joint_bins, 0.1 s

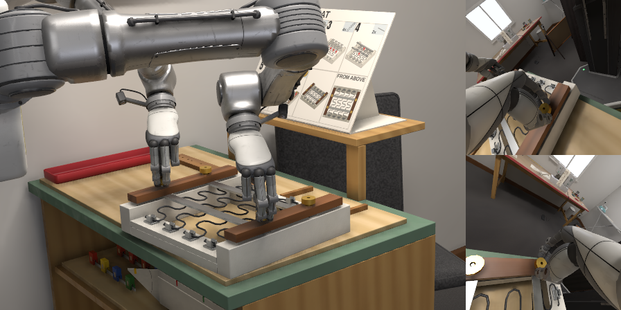R joints 85 41 -99 90 -87 100 0, 526 -186 112, 0 0 -100, -44 -90 0, 19, tips 15 32 135, 26 68 135, 7 67 136, -11 45 61. L joints 96 56 -112 114 138 -36 -78, 499 135 111, 0 0 -100, 44 90 0, 19, tips 15 -31 134, 26 -65 135, 6 -68 135, -11 -44 62. Torso joints 751. Base. Camera -288 -1266 592, 55 79 -26, 81 -58 -5

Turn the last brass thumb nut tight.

128 128 128 128 128 128 128 10 128 128 128 128 128 128 128 128 128 128 128 128 128 128 128 128 128 128 128 9 128 125 127 128 129 128 128 129 128 128 127 128 128 128 128 128
